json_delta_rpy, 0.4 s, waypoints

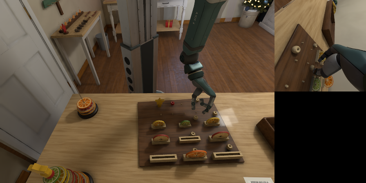R 485 -193 51, 16 -57 -81, 96 27 0, 17, tips 15 24 124, 16 69 126, 6 43 74. Base. Camera 597 -621 564, -55 43 -71, 67 74 -7

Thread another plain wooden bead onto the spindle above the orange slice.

{"arm": {"position": {"x": 3.7, "y": -16.3, "z": -23.2}, "rotation": {"roll": -0.1, "pitch": 0.0, "yaw": -1.8}, "thumb": {"thumb_x": 0.1, "thumb_y": -0.2, "thumb_z": 0.0}, "index": {"index_x": -0.1, "index_y": -0.3, "index_z": 0.0}, "middle": {"middle_x": 0.0, "middle_y": -0.1, "middle_z": 0.0}}, "base": {"forward": -0.2, "left": 0.0, "turn_left": 0.0}}
